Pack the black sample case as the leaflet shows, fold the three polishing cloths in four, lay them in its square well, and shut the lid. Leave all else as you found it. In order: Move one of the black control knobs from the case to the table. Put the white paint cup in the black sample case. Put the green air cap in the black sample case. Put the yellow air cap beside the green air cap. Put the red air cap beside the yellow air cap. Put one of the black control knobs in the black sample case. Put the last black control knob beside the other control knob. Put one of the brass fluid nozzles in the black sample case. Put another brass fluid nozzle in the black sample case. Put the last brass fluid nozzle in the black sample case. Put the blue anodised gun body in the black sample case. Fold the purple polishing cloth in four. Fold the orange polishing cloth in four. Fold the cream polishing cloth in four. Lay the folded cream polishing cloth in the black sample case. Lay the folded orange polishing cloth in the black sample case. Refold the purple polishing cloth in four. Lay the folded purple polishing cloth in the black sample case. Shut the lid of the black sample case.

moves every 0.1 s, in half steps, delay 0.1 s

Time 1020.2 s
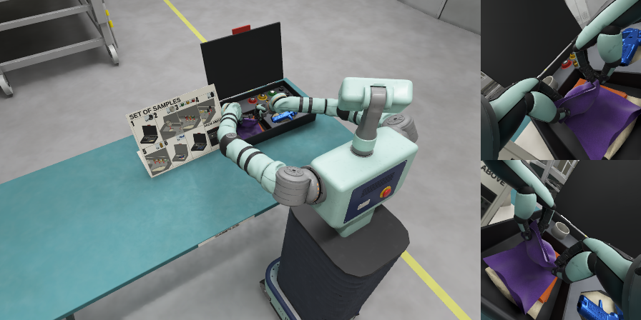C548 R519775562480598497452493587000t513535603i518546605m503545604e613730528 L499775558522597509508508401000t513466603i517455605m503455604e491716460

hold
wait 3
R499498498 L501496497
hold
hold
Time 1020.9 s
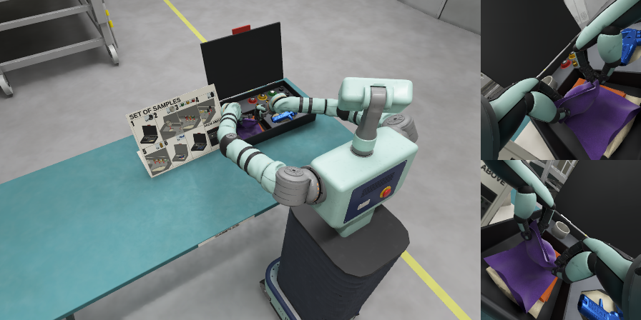C548 R519775562480598497452493587000t513535603i518546605m503545604e613730528 L499775558523597509507507401000t513466603i517455605m503455604e491716460

hold
R504500492496500499500 L504500492496500501500
R508504487493500498500 L504504488491500499500
R508504485493502498500 L506506485491502499500
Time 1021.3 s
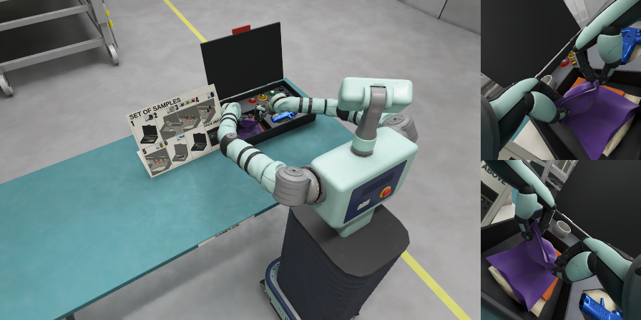C548 R520776561481598495452495587000t513535603i518546605m503545604e613730527 L499776558523597507507505400000t513466603i517455605m503455604e491716460

R506504485491502499500 L506506485491502499500
R506504485491502497500 L504506486491500497500
R506504485491502497500 L504506486491500497500
R506504485493500498500 L506504485491502499500
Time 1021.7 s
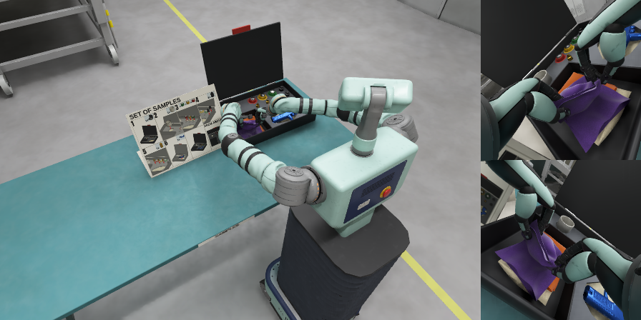C548 R521777558482598489453501588000t513535603i518546605m503545604e614731527 L500778555524597500507499400000t513466603i517455605m503455604e493717461

R506504487493500498500 L504504488493502498500
R505506490493500498500 L503504491493500498500
R503506491493500498500 L503504491494500500500
R504504492493500498500 L503504491494500500500
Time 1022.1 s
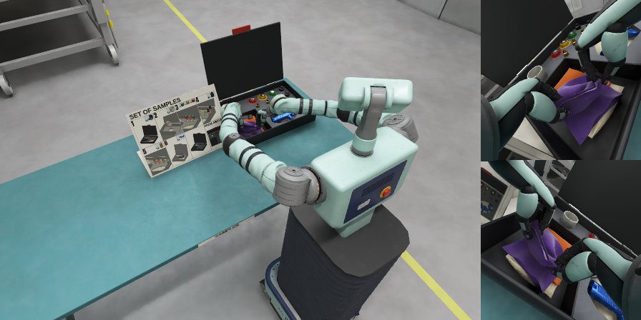C548 R522779556484597483453507588000t513535603i518546605m503545604e614732527 L501780553526596494506492401000t513466603i517455605m503455604e494717461

R504504492493500498500 L503504491493500498500
R504502494 L504500492
R504500494 L502498493
hold
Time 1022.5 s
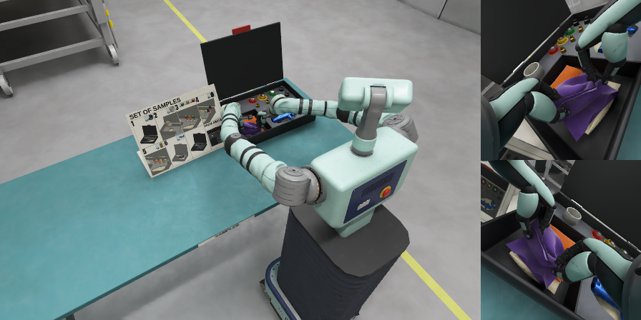C548 R522781555485597480453511588000t513535603i518546605m503545604e613732527 L501781552527596490506488401000t513466603i517455605m503455604e495718462

hold
hold
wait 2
R502496499497500499500t501504499m501499500 L501496496496500499500t502486494i499511495m501504498
R500496500493500498500t501500500i500498500m500501501 L501496496493500498500t501493498i500505498m501501500
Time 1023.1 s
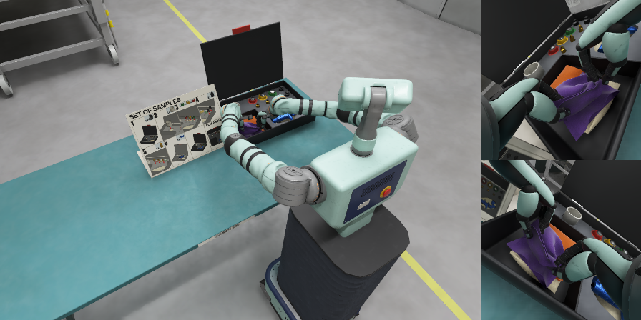C548 R522781554485597479453512588000t513535603i518546605m503545604e614732527 L501782552527596490506488401000t513466603i517455605m503455604e495718462

R500496500493500498500t500495501i500503500m500504501 L501494497495500497500t500503501i501497500m500496501
R502496499496500499500t500494501i500503500 L501494497495500497500t500505501i501496500
R501494497496500499500t500491501i500507500m500506500 L501494496494500500500t499509501i500492500m500493500
R499492498493500498500t500496500i500503500m500502500 L503494495494500500500t500505500i500496500m500497500
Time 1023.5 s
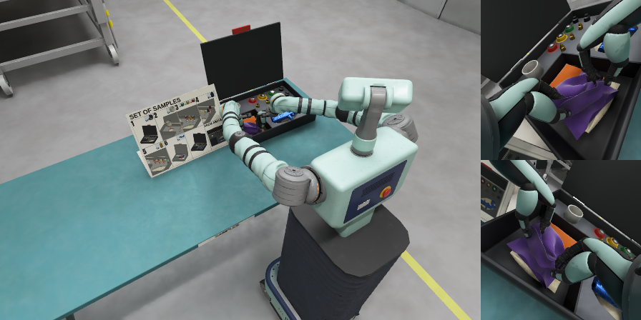C548 R522781555486596475454516587006t513530604i518549605m503549605e612732526 L501781552529595485505483402005t513469604i518452605m503451605e500718465

R499490498493500498500t500496500i500503500m500503500 L504490492495500497500t500504500i500496500m500496500
R501490497496500499500m500502500 L504488492495500497500
R501490497496500499500m500502500 L504486492494500500500
R503488497495500497500i500501500m500502500 L503484491494500500500t500501500
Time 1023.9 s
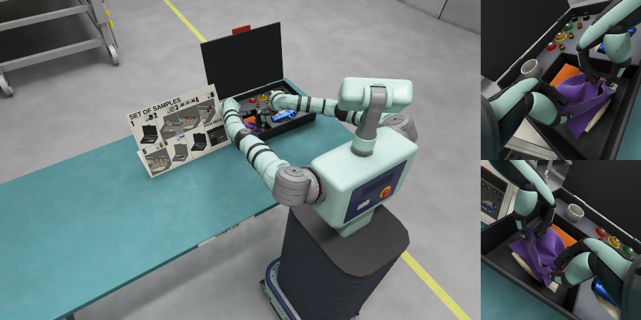C548 R522780555487595471454520586014t513526604i518553605m503552605e611730526 L501780552530593481505479402014t513474604i518447605m503447605e505717468

R503486497495500497500 L504484488496500499500
R501486496496500499500 L506484487496500499500
R500486494496500499500 L502484487
R502486493 L502484487
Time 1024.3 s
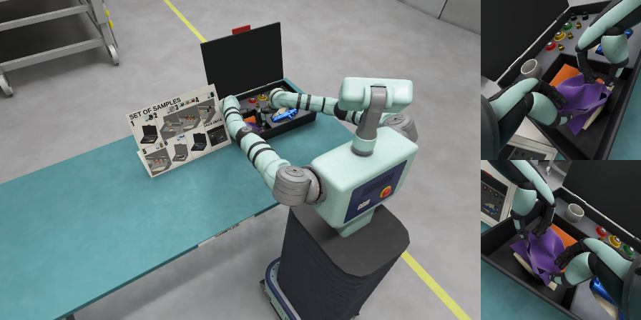C548 R522777554489594467454525585016t513525604i518553605m503554605e610729527 L501777551531592477505474403016t513475604i518446605m503446605e506716469

R504486492e501490504 L504486486
R504488492 L505486484
R504488494 L506488485
R504490494 L504490488
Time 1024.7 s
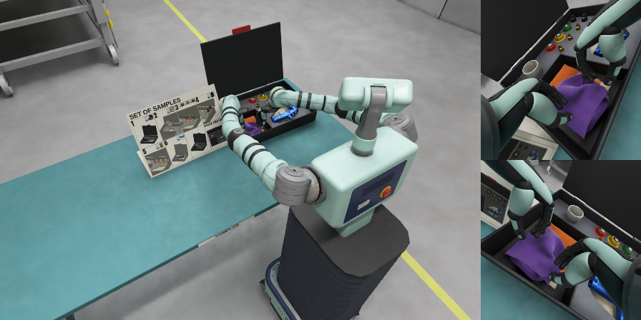C548 R523775553489593466454526585016t513525604i518553605m503554605e611728528 L501775549530592477505474403016t513475604i518446605m503446605e498714465

R504492494 L503490491e496492501
hold
R501496497 L503494495
R501496497
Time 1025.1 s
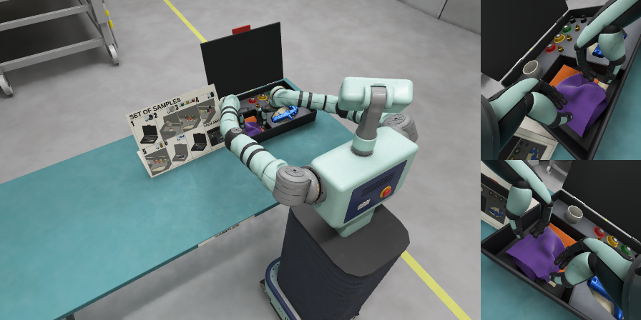C548 R523774553489593466454526585016t513525604i518553605m503554605e612727528 L502774548531592477505474404016t513475604i518446605m503446605e496713464

hold
hold
R507488496503498501500 L503486491502498499500
R513478494504498501500 L504476482503496501500
R515474495506498500500 L504474480504496501500
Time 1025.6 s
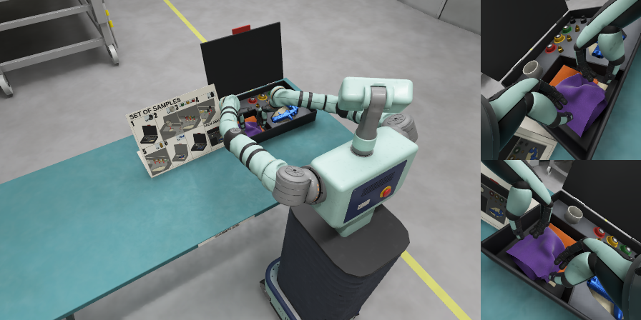C548 R523774552489593466454525585016t513525604i518553605m503554605e613727528 L502774548531592477505474403016t513475604i518446605m503446605e494712462

R515474495505496503500 L506474479504498501500
R515476495505496503500 L506474479504498501500
R518476496504498501500 L504476480504496501500
R521478499507498502500 L505478477507496502500
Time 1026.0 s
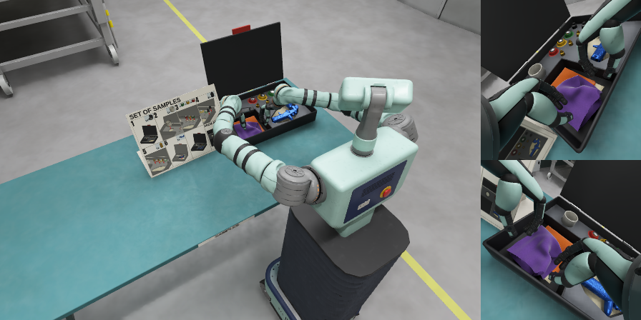C548 R527768552488595470451520585016t513525604i518553605m503554605e617726530 L503768544530593482508478403016t513475604i518446605m503446605e485707457

R525478500509496503500 L504478475507496502500
R527478499509494503500 L504478473509496501500
R529480499508494504500 L505480471509496503500e477474474
R529480499508496504500 L505480471509496503500
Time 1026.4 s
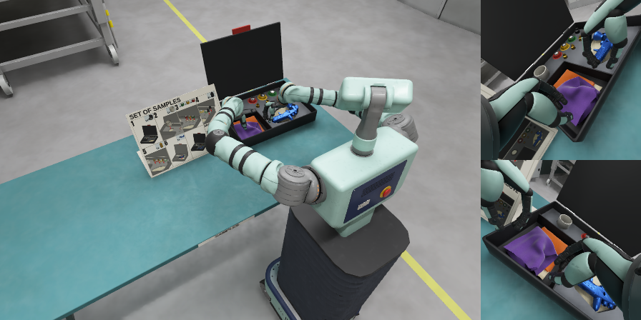C548 R532764552487596476449514585016t513525604i518553605m503554605e624725532 L503764539529595489512484402016t513475604i518446605m503446605e479702450

R528482501509496503500 L506480473509496501500
R525484500507496502500 L504484475507496502500
R521484499507496502500 L501486478505498503500
R515488499 L501488485504498501500
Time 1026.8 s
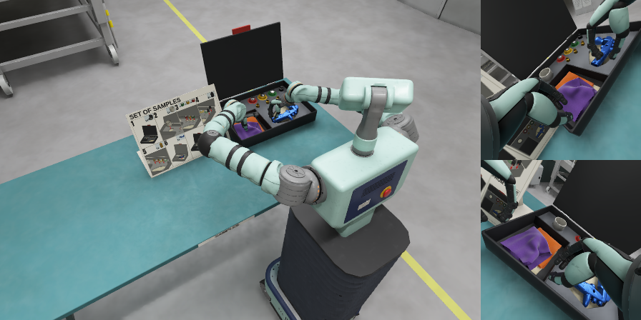C548 R537761553485597482446507584016t513525604i518553605m503554605e631725534 L504761534527596496516492402016t513475604i518446605m503446605e474697444

R511492501502500499500 L503490489
R506496498502500499500 L502494493501500502500
hold
L501496497500500500500
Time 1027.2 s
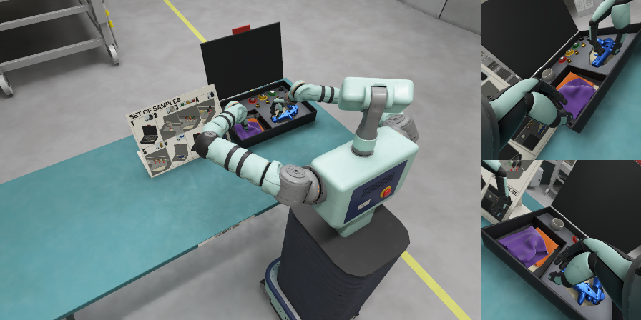C548 R540759553485598485445504583016t513525604i518553605m503554605e634724534 L504759531526596499517494402016t513475604i518446605m503446605e473695441

hold
R500496500t500498500i500502500m500501500
R487502506501506497500 L501498489
R477508512504514494500t500497500i500503500m500502500 L499498479
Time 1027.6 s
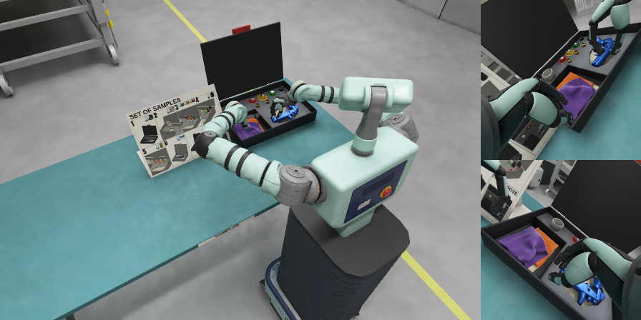C548 R539760554485598485445504584017t513524604i518554605m503554605e634724534 L504759531526596499517494402016t513475604i518446605m503446605e473695441

R471508514508516493500m500502500 L498498475
R469508514508516493500t500498500i500502500m500503500 L496498476
R470510516506516492500t500498500i500502500 L498496475
R472510516506516492500t500498500i500502500m500502500 L500496475
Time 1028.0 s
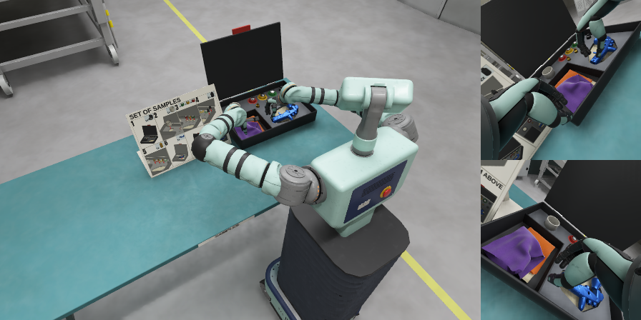C548 R533762557488599490455504589022t513522604i518557605m503557605e624724533 L503759527526597499517494402016t513475604i518446605m503446605e470695438

R473508515508516493500t500497500i500503500m500503500 L498498475
R473510515508516493500 L499498477
R472510518508516493500t500497500i500503500m500503500 L499498477
R473512515506518494500 L499498479
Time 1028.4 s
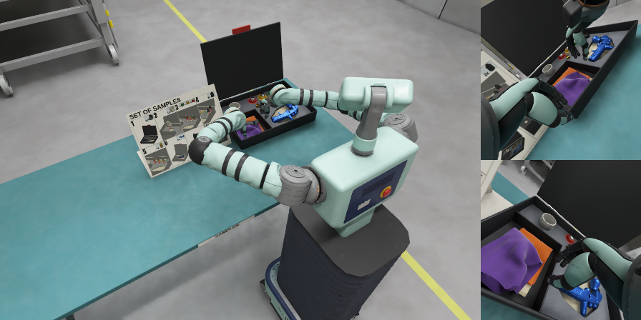C548 R527765561494600496466502594028t512519604i518560605m503560605e612723530 L503759522526596499517494402016t513475604i518446605m503446605e468694433

R477516514505518496500 L500496481
R481520513502516499500 L501496485
R483522512501516502500 L503498489
R485524511503516501500 L501498489
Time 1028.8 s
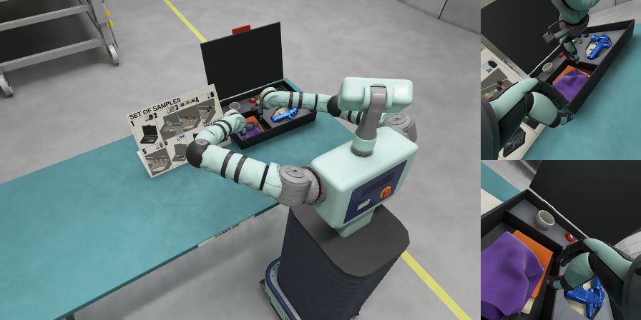C548 R521770565497600498480501598031t512518604i518562605m503562605e601722525 L502759518526596499517494402016t513475604i518446605m503446605e467693430

R487524511503516501500 L501496491
R488522508503516501500 L501496491
R493522504 L502496493
R498520501
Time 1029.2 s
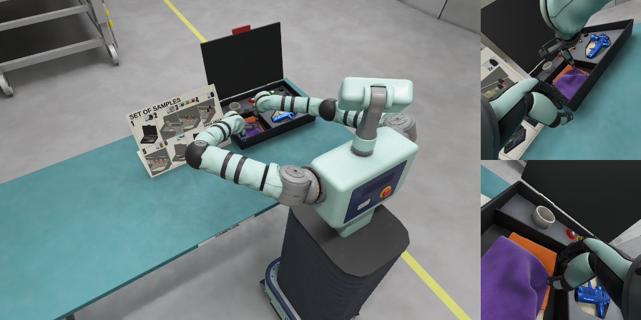C548 R517776568496600500492500600032t512518604i518562605m503562605e592722518 L502759516526596499517494402016t513475604i518446605m503446605e466693428

R502522499
R504520501
R506518498
R505514496500502500500
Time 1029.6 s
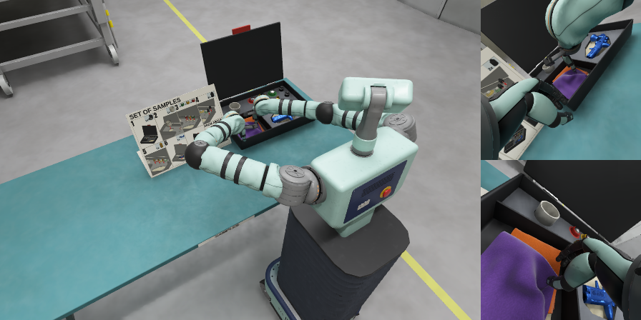C548 R516781568496600500492500600032t512518604i518562605m503562605e588723515 L502759516526596499517494402016t513475604i518446605m503446605e466693428

R503508497
R503504497
hold
hold
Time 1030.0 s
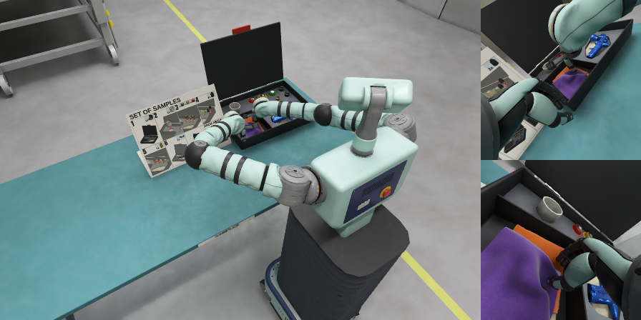C548 R516784568497600500493500600032t512518604i518562605m503562605e586724512 L502759516526596499517494402016t513475604i518446605m503446605e466693428

hold
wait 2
R508496497 L504498501
hold
hold
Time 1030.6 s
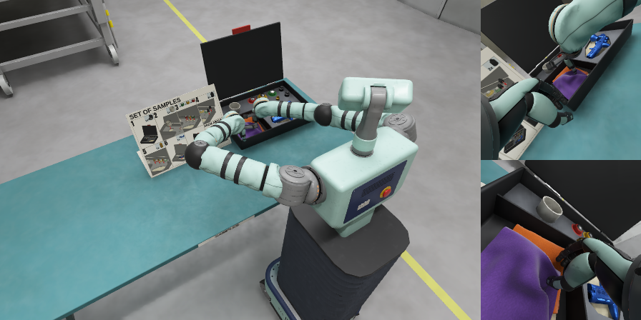C548 R516784568497600500493500600032t512518604i518562605m503562605e587724513 L502759516526596499517494402016t513475604i518446605m503446605e466693428

hold
R505494496
R505496496500498500500i500499500m500499500
hold
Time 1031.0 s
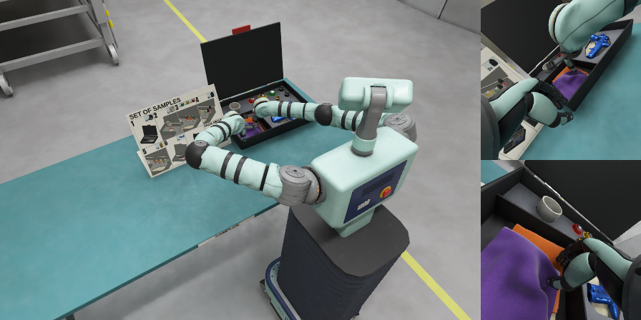C548 R517784568497600500492500600032t512518604i518562605m503562605e587724513 L502760516526596499517494402016t513475604i518446605m503446605e466693428

R503498497500498500500
Rt500501500
R503498497500498500500
R504496499t501506499i500496499m500498499
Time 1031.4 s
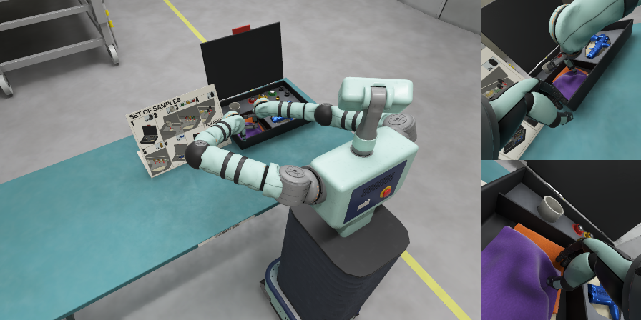C548 R517785568497600500491500600031t512518604i518561605m503561605e587724513 L502760516526596499517494402016t513475604i518446605m503446605e466693428

R504496501501496502500t500502500i500498500m500498500
Rt500504500i500496500m500495500
R504496501498498501500t500503501i500497501
Rt500504500i500496500m500495500
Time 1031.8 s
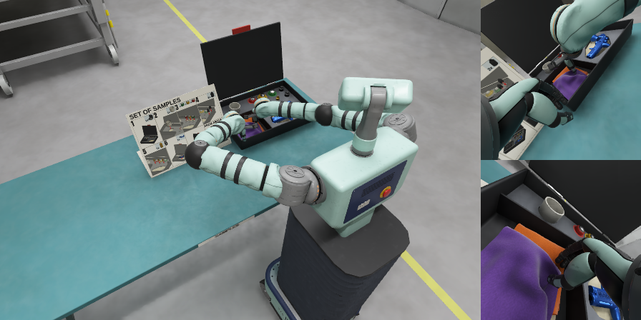C548 R516785569496600500489500599023t513522604i518557605m503557605e587724513 L502760516526596499517494402016t513475604i518446605m503446605e466693428

R504496499500498500500t500504500i500495500m500495500
R506496500t500505500i500494500m500495500
R506496500500498500500m500496500
R506496498t500504499i500497499m500498500
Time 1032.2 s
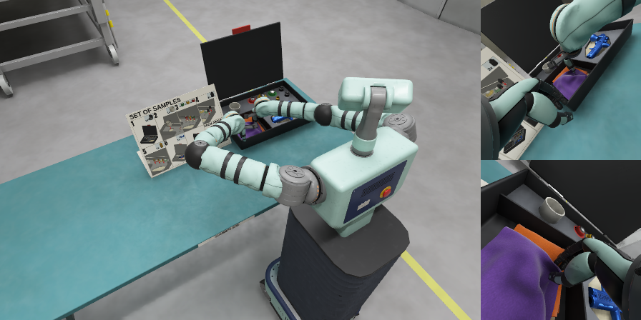C548 R516785569497600499488501599013t513526605i518552606m503551605e586724512 L502760516526596499517494402016t513475604i518446605m503446605e466693428

Rt501512496i499492497m500496498
Rt501517494i499489496m501494498
Rt501516494i499490496
hold
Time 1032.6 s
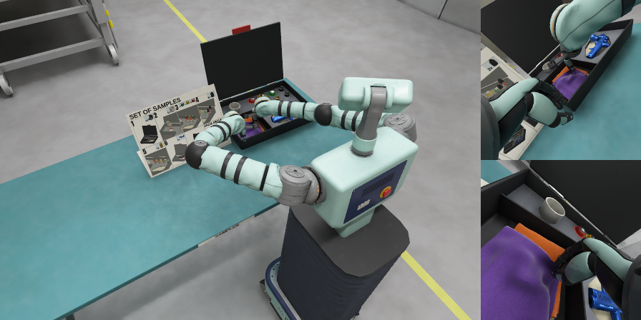C548 R516785569497600499487501599002t513533603i517547604m504548604e586724512 L502760516526596499517494402016t513475604i518446605m503446605e466693428

Ri500491496m500495498
Rt502514494i500490496
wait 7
R504496501501496502500
R504496505503492501500
R504496505502492499500
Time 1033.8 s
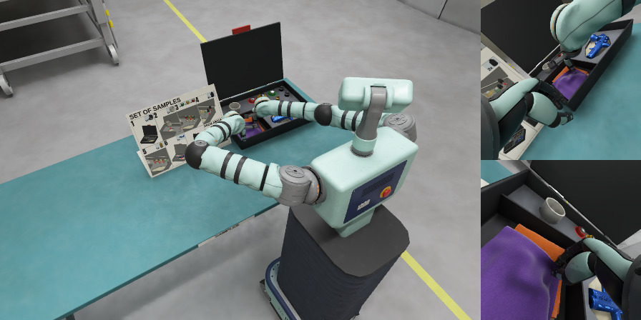C548 R516785569496600499486500599001t513533603i517547604m504547604e587724513 L502760516526596499517494402016t513475604i518446605m503446605e466693428

R504494505500492500500
R506494504500492500500
R506496504501494502500
R506496504501494502500
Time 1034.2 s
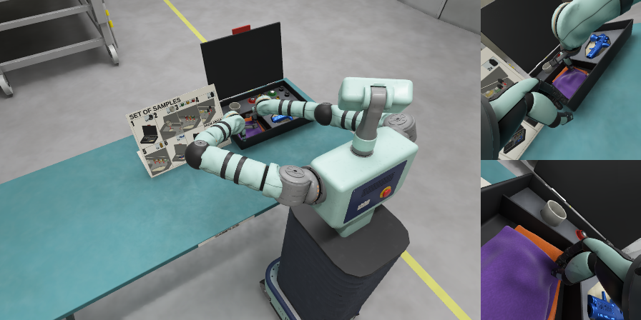C548 R516785571497600499480500598001t513533603i517547604m504547604e587723513 L502760516526596499517494402016t513475604i518446605m503446605e466693428

R505496503500494500500
R504496501500496500500
hold
hold
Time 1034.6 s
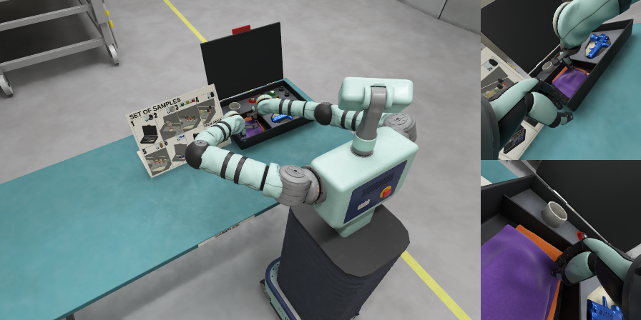C548 R516785573496600499476500597001t513533603i517547604m504547604e586723513 L502760516526596499517494402016t513475604i518446605m503446605e466693428

hold
hold
R504496501502498499500t501513495i500491496
R503494503503496501500t501511496i500492497m500496499
R503494501503498501500t501507497i500495498m500498499
